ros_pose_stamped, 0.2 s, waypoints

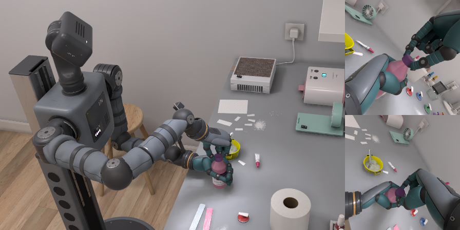R 495 38 132, 0 0 -100, 79 62 0, 10, tips 16 31 124, 15 67 125, 7 44 65, -10 41 57, -22 41 52. L 527 5 69, 66 -75 -7, -75 -66 -6, 0, tips 16 -39 120, 22 -54 122, 5 -44 120, -12 -53 122, -27 -58 107. Camera 768 -909 1041, -32 74 -60, 94 32 -11
right_pose: {position: {x: 0.4945, y: 0.0376, z: 0.1317}, orientation: {x: -0.438, y: -0.899, z: 0.002, w: 0.000}}
right_gripper: {position: 0.0096}
right_thumb: {thumb_x: 0.0157, thumb_y: 0.0309, thumb_z: 0.1243}
right_index: {index_x: 0.0152, index_y: 0.0667, index_z: 0.1254}
right_middle: {middle_x: 0.0068, middle_y: 0.0443, middle_z: 0.0647}
right_ring: {ring_x: -0.0096, ring_y: 0.0410, ring_z: 0.0575}
right_little: {little_x: -0.0217, little_y: 0.0412, little_z: 0.0524}
left_pose: {position: {x: 0.5274, y: 0.0053, z: 0.0690}, orientation: {x: 0.659, y: -0.320, z: 0.628, w: 0.261}}
left_gripper: {position: 0.0000}
left_thumb: {thumb_x: 0.0159, thumb_y: -0.0394, thumb_z: 0.1205}
left_index: {index_x: 0.0215, index_y: -0.0540, index_z: 0.1223}
left_middle: {middle_x: 0.0047, middle_y: -0.0443, middle_z: 0.1195}
left_ring: {ring_x: -0.0124, ring_y: -0.0533, ring_z: 0.1218}
left_little: {little_x: -0.0269, little_y: -0.0576, little_z: 0.1074}

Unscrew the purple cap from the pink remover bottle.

right_pose: {position: {x: 0.4946, y: 0.0377, z: 0.1320}, orientation: {x: -0.279, y: -0.960, z: -0.001, w: 0.003}}
right_gripper: {position: 0.0000}
right_thumb: {thumb_x: 0.0165, thumb_y: 0.0466, thumb_z: 0.1193}
right_index: {index_x: 0.0172, index_y: 0.0498, index_z: 0.1205}
right_middle: {middle_x: 0.0068, middle_y: 0.0453, middle_z: 0.0632}
right_ring: {ring_x: -0.0097, ring_y: 0.0420, ring_z: 0.0567}
right_little: {little_x: -0.0215, little_y: 0.0417, little_z: 0.0513}
left_pose: {position: {x: 0.5276, y: 0.0058, z: 0.0653}, orientation: {x: 0.661, y: -0.318, z: 0.627, w: 0.263}}
left_thumb: {thumb_x: 0.0158, thumb_y: -0.0682, thumb_z: 0.1072}
left_index: {index_x: 0.0203, index_y: -0.0418, index_z: 0.1176}
left_middle: {middle_x: 0.0048, middle_y: -0.0435, middle_z: 0.1190}
left_ring: {ring_x: -0.0124, ring_y: -0.0527, ring_z: 0.1218}
left_little: {little_x: -0.0264, little_y: -0.0538, little_z: 0.1066}
